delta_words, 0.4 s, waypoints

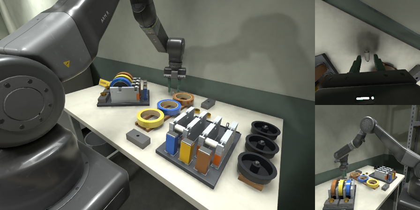R 91 299 748, 0 100 0, 99 0 -16, 37. Base. Camera 331, 0 46 89, 100 -1 0

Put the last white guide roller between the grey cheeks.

R down 17 tipaway 0
